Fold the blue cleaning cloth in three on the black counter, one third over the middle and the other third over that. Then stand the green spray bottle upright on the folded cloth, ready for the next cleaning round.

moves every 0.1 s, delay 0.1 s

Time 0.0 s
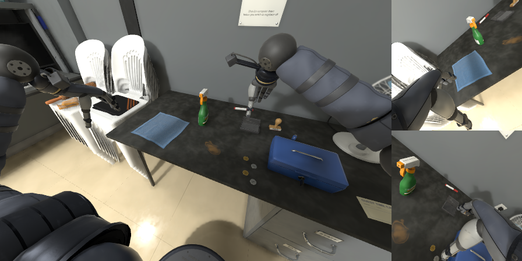C541 R549560358500600500540500592096t515488623i521606624m504606625r487607622l472604602e592540281 L413564346500600500460500408096t515512623i521394624m504394625r487393622l472396602e371570276

hold
R500498500 L500498500
R500492500e500492500 L500492500e500492500
R500484500e500484500 L500484500e500484500
R500478499e500479500 L500478499e500479500
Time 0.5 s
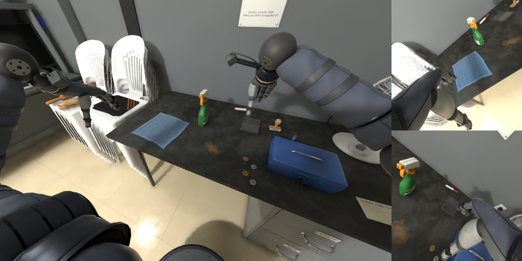C541 R549560358500600500540500592096t515488623i521606624m504606625r487607622l472604602e592541281 L413564346500600500460500408096t515512623i521394624m504394625r487393622l472396602e371571276

R500474499e499477500 L500474499e500476502
R500475500e499477500 L500475500e500477502
R500479500e500479500 L500479500e500479501
R500481500e500481500 L500481500e500481500
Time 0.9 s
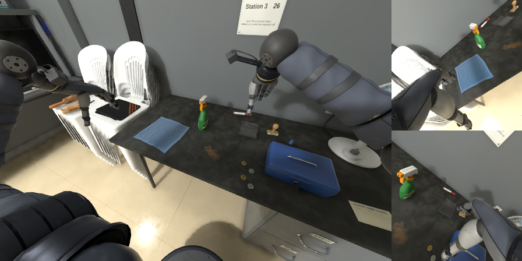C541 R549558358500600500540500592096t515488623i521606624m504606625r487607622l472604602e592540281 L413562346500600500460500408096t515512623i521394624m504394625r487393622l472396602e371570277

R500481500e500481500 L501481500e500481500
R500481500e500481500 L501481500e500481500
R500481500e500481500 L500481500e500481500
R500481500e501482500 L500482500e500482499
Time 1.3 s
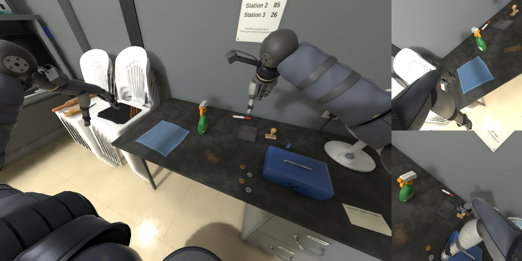C541 R549558358500600500540500592096t515488623i521606624m504606625r487607622l472604602e592540281 L413562346500600500460500408096t515512623i521394624m504394625r487393622l472396602e371570277

R500481499e501481500 L500481500e500481499
R500484499e502481499 L500483499e500482497
R501490500e502487499 L500490499e500488497
hold
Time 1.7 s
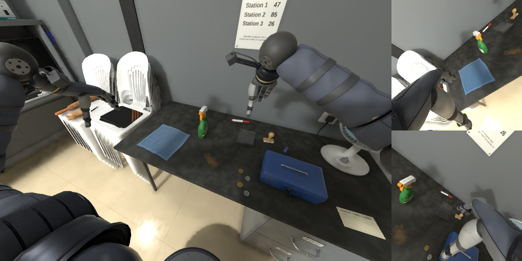C541 R549560358500600500540500592096t515488623i521606624m504606625r487607622l472604602e592541281 L413564346500600500460500408096t515512623i521394624m504394625r487393622l472396602e371571276

hold
hold
hold
R500499499
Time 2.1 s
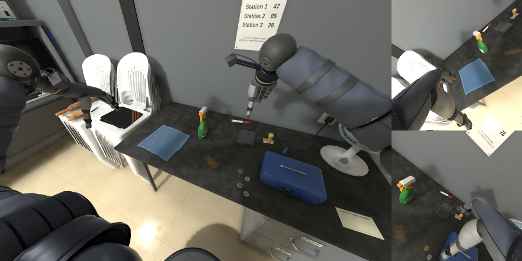C541 R549560358500600500540500592096t515488623i521606624m504606625r487607622l472604602e592540281 L413565346500600500460500408096t515512623i521394624m504394625r487393622l472396602e371570275

hold
L500499500i501500500r500507501l500501500
Li502500500m501500500r500533498l502518507
Lm502500500r502562474l505549500
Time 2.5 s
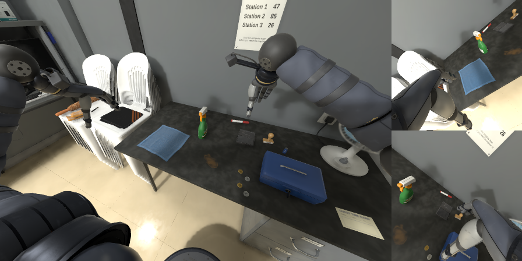C541 R549560358500600500540500592096t515488623i521606624m504606625r487607622l472604602e592540281 L413564346500600500460500408096t515512623i522394624m504394625r487397622l472397603e371570276

Li502500500r502556453l507563475
Lr503533451l505546453
Lr502508471l503518460
Ll500501479
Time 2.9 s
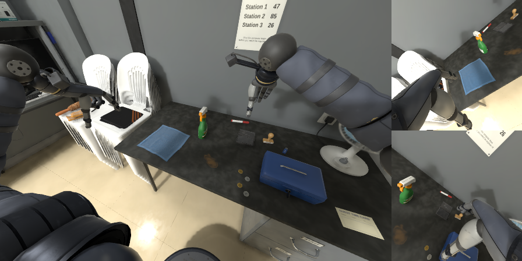C541 R549560358500600500540500592096t515488623i521606624m504606625r487607622l472604602e592540281 L413564346500600500460500408096t515512623i524395624m506394625r490460575l478462573e371570276

Ll501500496
L500507500500499500500t500493501i500510501m500508500r500499496l501499496
L500522500500498500500t500488501i500515501m500512500
L500538500500496500500t500488501i500514500m500512500l500499498
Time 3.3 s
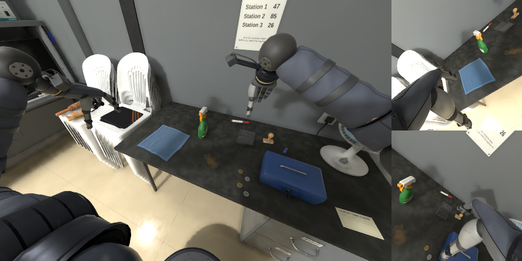C541 R549560358500600500540500592096t515488623i521606624m504606625r487607622l472604602e592540281 L413566346500600500461500408095t515509624i524400625m506398625r490460568l479461561e371571275

L500548500500495500500t500487500i500511500m500512500
L500553500500495500500t500487500i500512500m500512500r500500499e503524472
L500555499500494500500t500487500i500513500m500512500e504521471
L501555499501494500500t500487500i500512500m500512500e505520471
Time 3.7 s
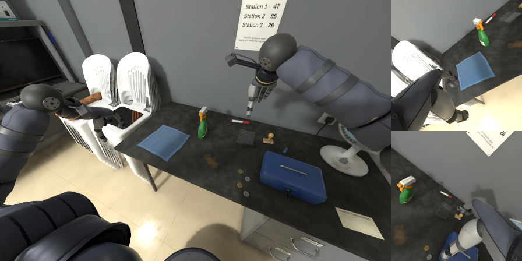C541 R549560358500600500540500592096t515488623i521606624m504606625r487607622l472604602e592540281 L413588346500600499468499405062t515492624i524417625m506413625r490459566l479461560e372581266

L501555500501494500500t500489500i500512500m500512500
L501555501500494500500t500490500i500505500m500512500
L503554503500494500500t500491500i500505500m500505500
L510550508500493500500t500498500i500503500m500505500
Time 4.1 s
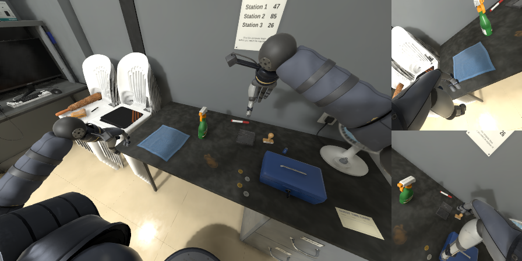C541 R549560358500600500540500592096t515488623i521606624m504606625r487607622l472604602e592540281 L413611346500600499476499403036t515479624i524429625m506428625r490460566l479461560e375588255

L520544517501490500500t500497500m500503500
L530535525501488500500m500502500
L537523531500488500500t501491498i499504499m500504498r500500498l500500498
L540515534500487500500t500498500i500501500m500501500r500501500l500501500
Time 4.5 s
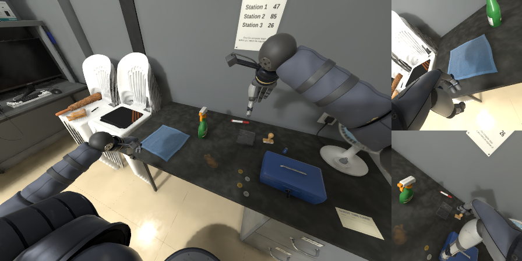C541 R549560358500600500540500592096t515488623i521606624m504606625r487607622l472604602e592540281 L423629354500600500491500400029t515476624i524432625m506431625r490460566l479461560e377593260

L540513535500487500500t500494499i500504499m500504499r500500499l500500499e523512553
L540512535501487500500t499503501i500498500m501499501r500500501l500500501e535523548
L541512534501487500500e545530543
L542512534500488500500
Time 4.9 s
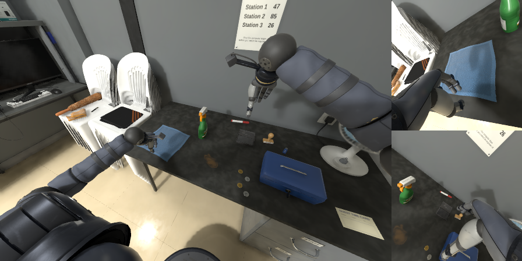C541 R549560358500600500540500592096t515488623i521606624m504606625r487607622l472604602e592540281 L440635369500600500511500401023t515472624i523434625m506433625r490460566l479461559e387598283

L542513535500488500500m500499500
L539514532501489500500
L531516524501492500500
L521517517501494500500
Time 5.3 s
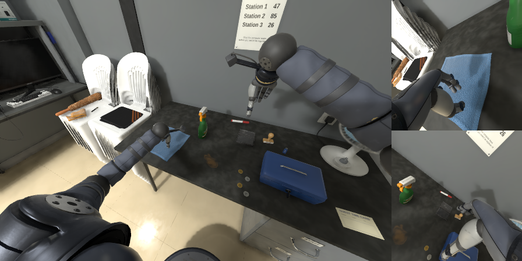C541 R549560358500600500540500592096t515488623i521606624m504606625r487607622l472604602e592540281 L456641384500600500527500404027t515474624i523432625m507432625r490460566l479461560e409608298

L514515512501496500500
L510511508500498500500
L505505503500499500500
hold
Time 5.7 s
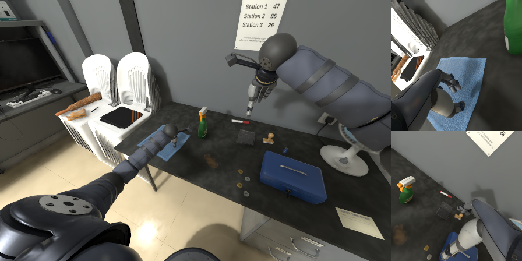C541 R549560358500600500540500592096t515488623i521606624m504606625r487607622l472604602e592540281 L462647389500600499532500405027t515474624i523432625m506432625r490460566l479461560e419611303

hold
hold
hold
L499506500500500499500
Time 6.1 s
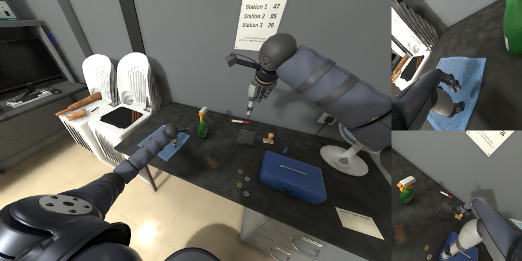C541 R549560358500600500540500592096t515488623i521606624m504606625r487607622l472604602e592540281 L462647388500600500532500405027t515474624i523432625m506432625r490460566l479461560e420611303

L498512500
L500513499
L503511497
L511507491
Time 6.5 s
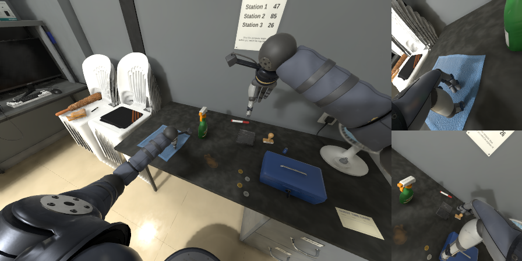C541 R549560358500600500540500592096t515488623i521606624m504606625r487607622l472604602e592540281 L462651388501600500532500405027t515474624i523432625m506432625r490460566l479461560e420612302

L519504484
L523504481t501502500
L523504480t502502501i501500501
L523503480t502503501
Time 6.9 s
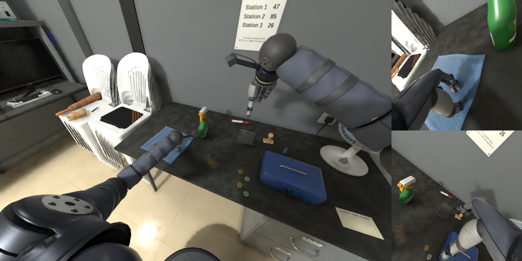C541 R549560358500600500540500592096t515488623i521606624m504606625r487607622l472604602e592540281 L470651383501600501532500405025t514472624i523432625m506432625r490460566l479461560e422615300

L523503480i501501501e509506496
L523504480t502504501i500501500m500501501e510505496
L523504480e511506496
L524503480
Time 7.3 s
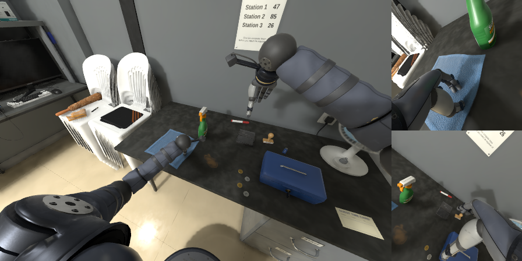C541 R549560358500600500540500592096t515488623i521606624m504606625r487607622l472604602e592540281 L479651375501600501532500405026t515473624i524432626m506432626r490460566l479461560e426617298

L522502481t501504500
L516497487
L506492494500499500500t500503500
L490489506500494500500m500500499
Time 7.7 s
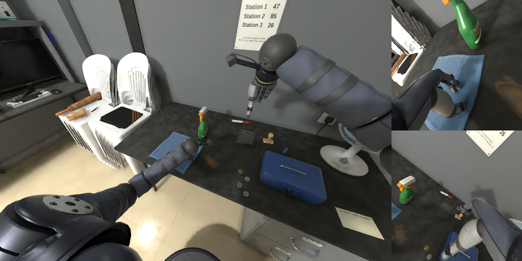C541 R549560358500600500540500592096t515488623i521606624m504606625r487607622l472604602e592540281 L487650369500600500532500405029t516476624i524432626m506433626r490460566l479461560e431619297

L476490516500489500500t499498500
L465490525500485500500
L460489529500483500500
L458491529500483500500e494488513
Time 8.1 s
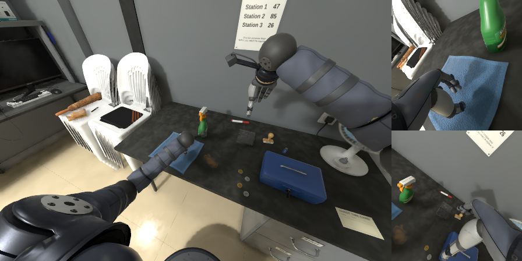C541 R549560358500600500540500592096t515488623i521606624m504606625r487607622l472604602e592540281 L476646376501600501548500412027t515475625i524432626m506433625r490460566l479461560e431618299

L459496528500484500500e494488513
L462500527500486500500
L465504524500488500500
L467506523500488501500
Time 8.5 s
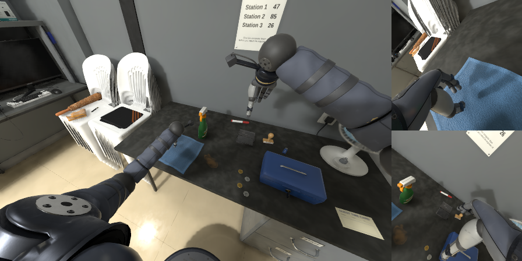C541 R549560358500600500540500592096t515488623i521606624m504606625r487607622l472604602e592540281 L458645388501600500567499425027t515475624i524432626m506433625r490460566l479461560e429614304

L468507522500488501500
L473506520501490500500
L479505515501493500500
L488503508
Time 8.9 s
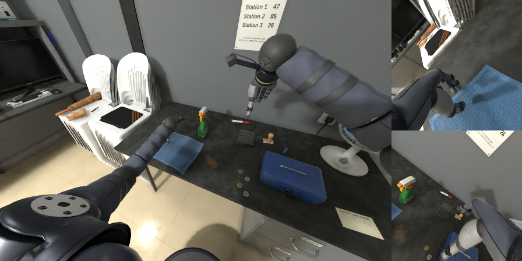C541 R549560358500600500540500592096t515488623i521606624m504606625r487607622l472604602e592540281 L446648397501600500578500437027t515475624i524432626m506433625r490460566l479461560e429610308

L496500502500499500500
hold
hold
hold
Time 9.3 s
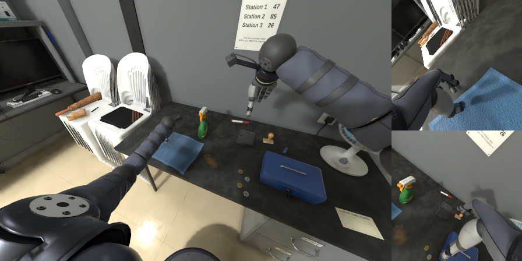C541 R549560358500600500540500592096t515488623i521606624m504606625r487607622l472604602e592540281 L444648398501600500579499438027t515475624i524432626m506433625r490460566l479461560e429609309

hold
L500504499500499501500
L499508498500498501500
L500509498
L500508499
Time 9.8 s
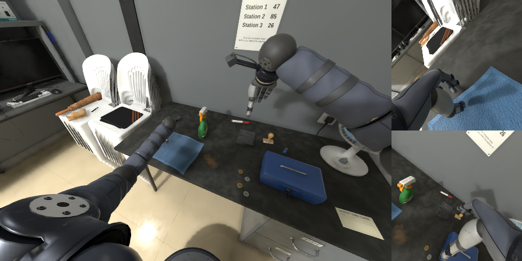C541 R549560358500600500540500592096t515488623i521606624m504606625r487607622l472604602e592540281 L443650398500600500580500440027t515475624i524432626m506433625r490460566l479461560e430610309

L500506500
L500505500
hold
hold
